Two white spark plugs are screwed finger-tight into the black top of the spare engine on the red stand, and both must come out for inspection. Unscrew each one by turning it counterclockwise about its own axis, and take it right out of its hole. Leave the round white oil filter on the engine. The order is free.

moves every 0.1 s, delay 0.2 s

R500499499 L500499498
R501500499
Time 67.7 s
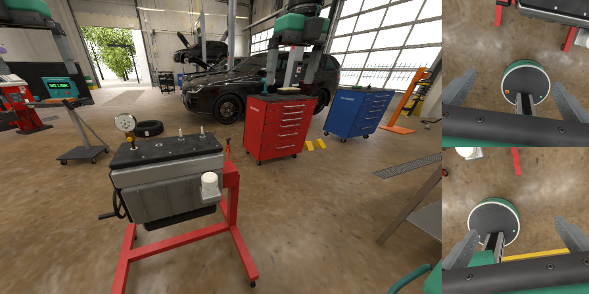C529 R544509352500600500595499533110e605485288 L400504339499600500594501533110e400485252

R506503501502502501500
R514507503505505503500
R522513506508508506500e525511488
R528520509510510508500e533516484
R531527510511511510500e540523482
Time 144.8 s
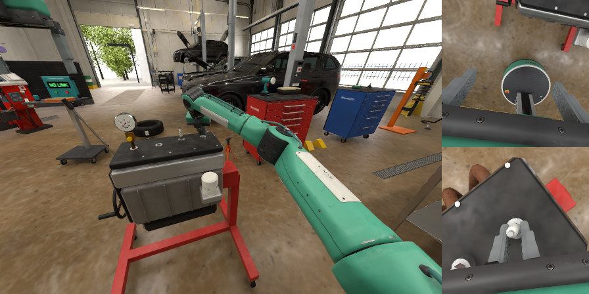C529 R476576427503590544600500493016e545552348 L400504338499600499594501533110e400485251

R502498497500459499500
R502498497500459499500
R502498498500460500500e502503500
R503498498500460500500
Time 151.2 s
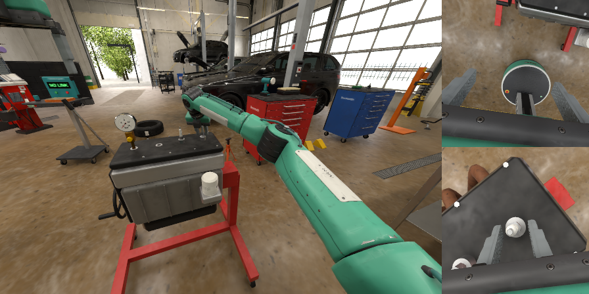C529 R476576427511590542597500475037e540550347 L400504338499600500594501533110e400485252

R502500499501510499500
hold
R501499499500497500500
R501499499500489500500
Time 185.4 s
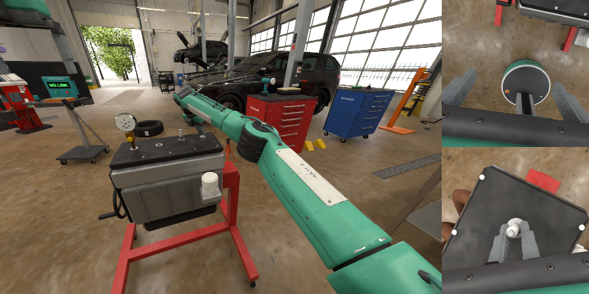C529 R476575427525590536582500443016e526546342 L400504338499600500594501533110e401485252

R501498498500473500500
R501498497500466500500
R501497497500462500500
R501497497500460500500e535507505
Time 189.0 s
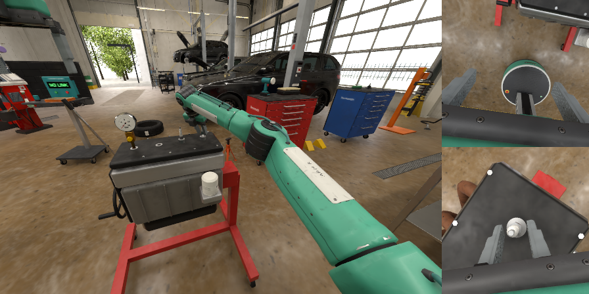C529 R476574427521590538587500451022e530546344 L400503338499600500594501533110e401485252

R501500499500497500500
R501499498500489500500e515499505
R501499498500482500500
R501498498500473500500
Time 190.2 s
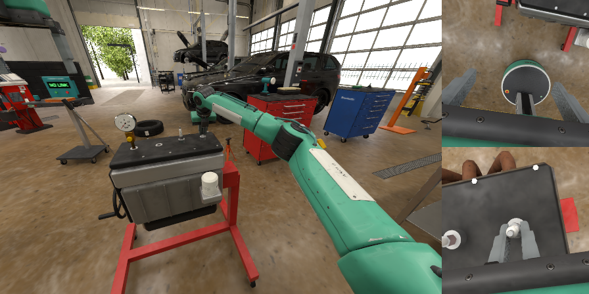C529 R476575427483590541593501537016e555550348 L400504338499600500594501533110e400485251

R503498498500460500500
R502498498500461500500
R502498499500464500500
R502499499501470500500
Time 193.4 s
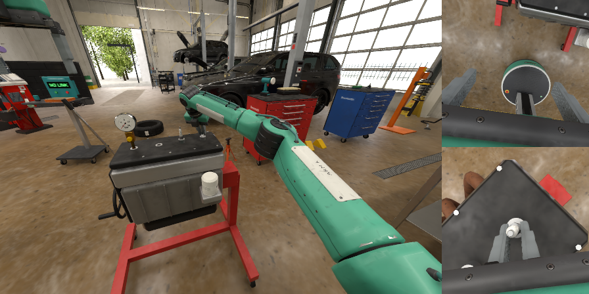C529 R476575427509590543598500478016e541546346 L400504338499600500594501533110e400485252

R502497497500459500500e523508503
R502497498500459500500
R502497498500460500500
R502497498500460500500
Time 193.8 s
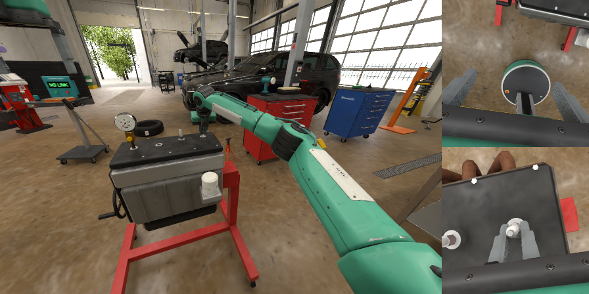C529 R476575427483590541593501537016e555550348 L400504338499600500594501533110e400485251

R502497498500460500500
R502498499501461500500
R502498499501464500500
R502499499501470500500
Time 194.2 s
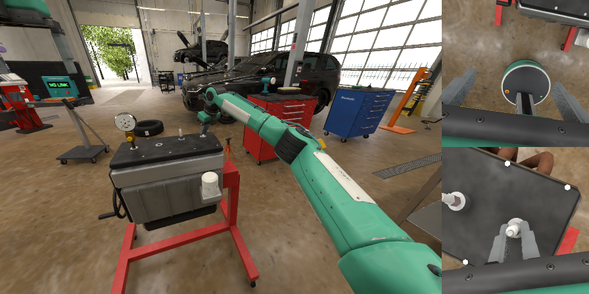C529 R476575427463590524556501583016e557554349 L400504338499600500594501533110e401485251

R502499499501477500500
R502499499501486500500
R502499499500494500500
R502499499500498500500
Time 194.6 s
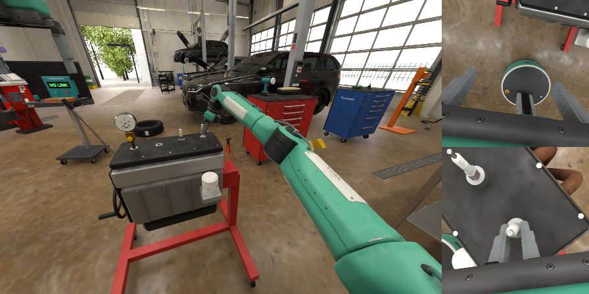C529 R476575427456590506514500599016e548553348 L400504338499600500594501533110e401485252

hold
hold
R502499499500503500521
R502499499500507500500e506499501
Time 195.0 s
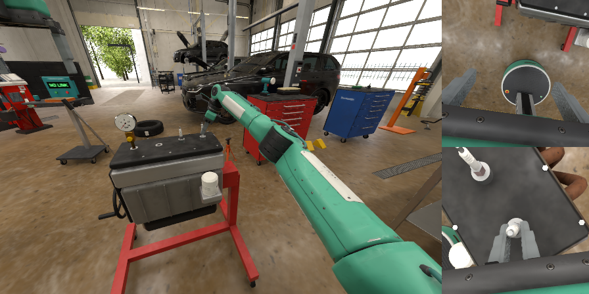C529 R476575427456590503508500600016e545552348 L400504338499600500594501533110e400485252

R502498498500516500500
R502497497500526499500
R502498497500538499500 L501499498
R501497497500547500500
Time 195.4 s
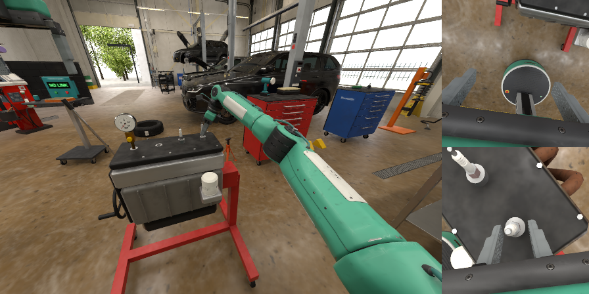C529 R476575427457590508519500598037e550552349 L400504338499600500594501533110e400485252

R500498497500552500500e506493499
R499498498500554500500
R498499498500555500500
R498499498500554500500e464487496
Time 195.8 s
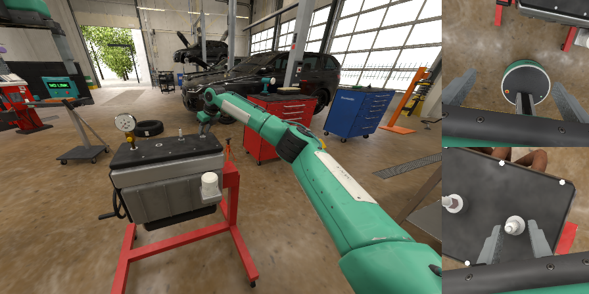C529 R476574427471590532574500567037e558552349 L400504338499600500594501533110e400485252

R499500499500553500500
R500499500501551500500
R500501500500544500500 L500499498
R501501500500534500463
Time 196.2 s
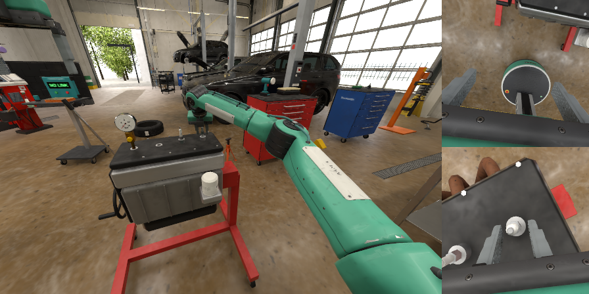C529 R476574427503590543600500494037e546546347 L400504338499600500594501533110e400485252

R502501499500521499500
R502500499500510499500
R501500499500502500500
R501500499501497500500
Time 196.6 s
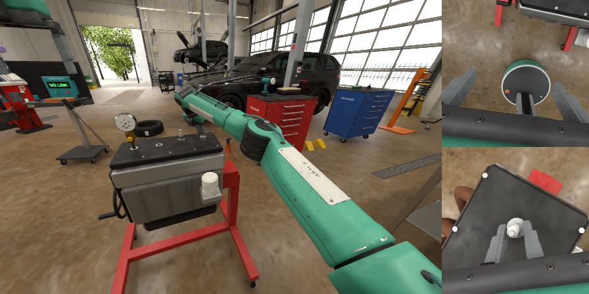C529 R476575427524590536584500446016e527545342 L400504338500600500594501533110e401485252

R501499498501489500500
R501499498500482501500e526500508
R501498498500473500500
R501498497500466500500
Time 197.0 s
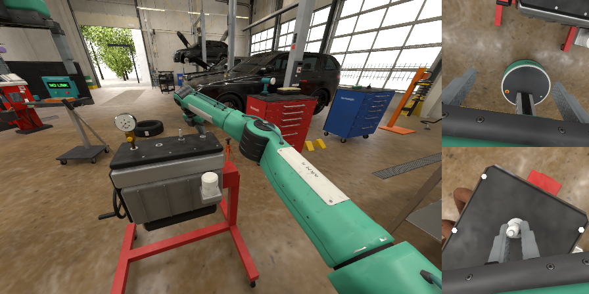C529 R476575427523590538586500449016e529546343 L400504338499600500594501533110e400485252

R501498497499462500500
R501497497499461500500
R501497497500460500500e528507504
R502497497500459500500
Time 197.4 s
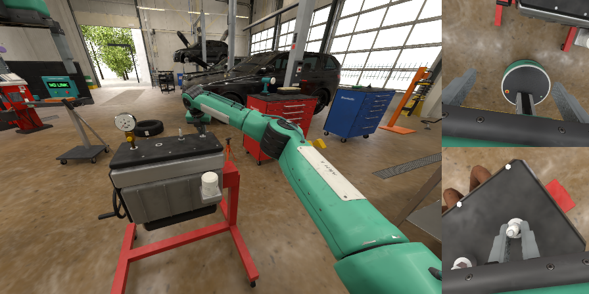C529 R476574427503590544600500493016e546547347 L400504338499600499594501533110e400485251

R502497497500459500500
R502497497500460499500
R502497498500460499500
R503497498500460500500
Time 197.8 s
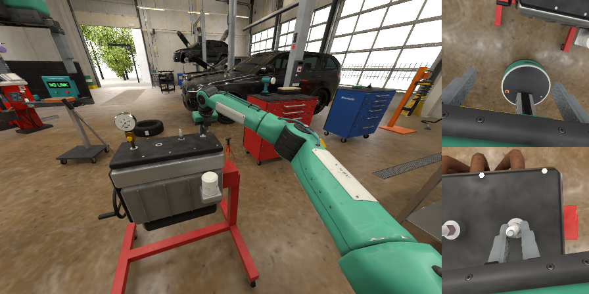C529 R476574427477590538586500551016e557550348 L400503338499600500594501533110e400485251

R502498498500461500500
R502498499500463500500e474496498
R502499499500470500500
R502499499501478500500
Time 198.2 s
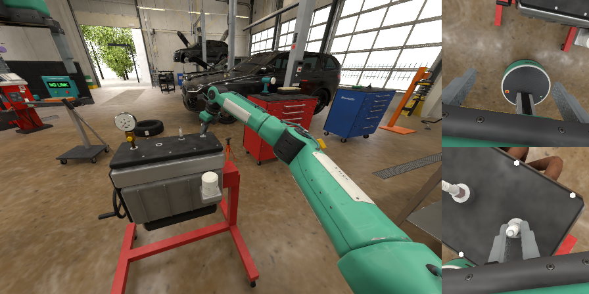C529 R476574427460590519544500590016e556554349 L400503338499600500594501533110e401485251

R502499499501486500500
R502499499500493500521
R502499499500500499500
R502499499501506500500
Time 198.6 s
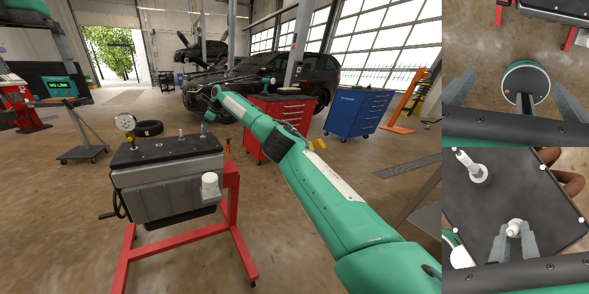C529 R476575427456590504510500599016e547551348 L400504338499600500594501533110e400485252

R502499498501516500500
R503498498500526500500 L501499499
R502497497500538500500e525500502
R500497497500547500500
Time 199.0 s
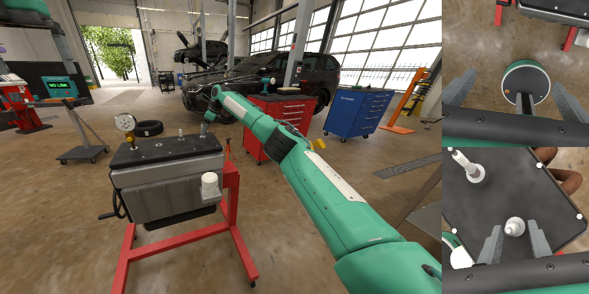C529 R476575427457590509519500598037e550553349 L400504338499600500594501533110e400485252

R499497497500552500500
R499499498499554500500
R498499498500555500500
R499499498500555500500e464486496
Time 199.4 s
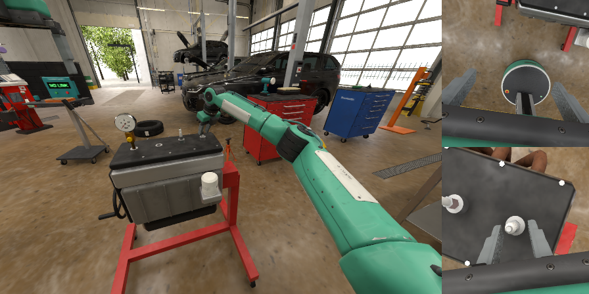C529 R476574427471590533574499567037e558551349 L400504338499600500594501533110e400485252

R499500499500553500500
R500499500500551500500 L500499498
R500501500500543500500
R501501499500534500463
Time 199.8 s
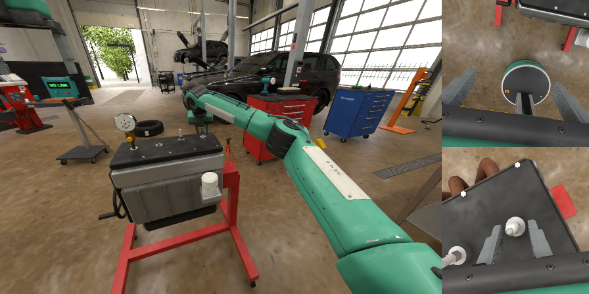C529 R476574427503590544600500493037e546546347 L400504338499600500594501533110e400485252

R502501499500521500500
R502500499501510499500
R501499499501502500500
R501499499500497500500
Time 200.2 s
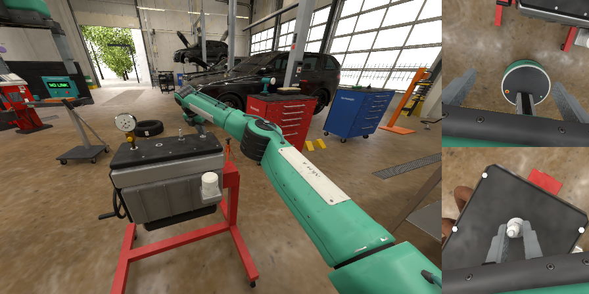C529 R476575427524590536584500446016e527545343 L400504338500600500594501533110e401485252

R501499499500489500500
R501498498500482500500e525500507
R501498498500473500500
R501497498500466500500
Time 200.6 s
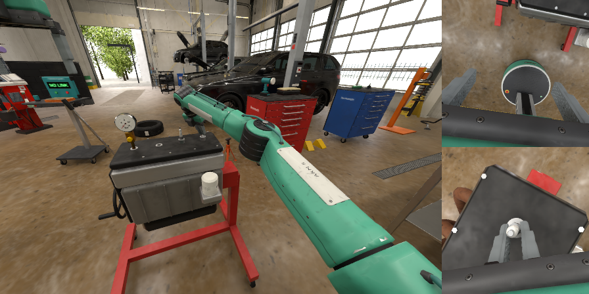C529 R476575427522590538586500449016e529545343 L400504338500600500594501533110e400485252

R501497497500461500500
R501497497500460500500e535506505
R502497497500460500500
R502497497500459500500
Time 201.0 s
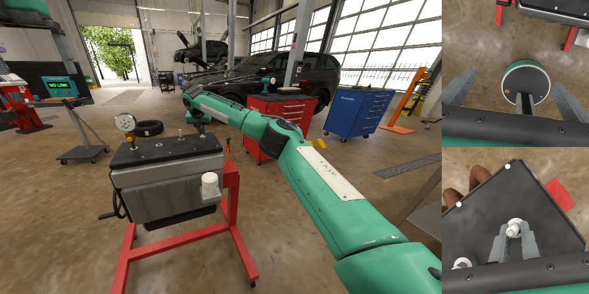C529 R476575427503590544600500493016e546547347 L400504338499600500594501533110e400485252

R502497498500459500500
R502497498500460500500
R502497498500460499500
R502497498500460499500e491502500
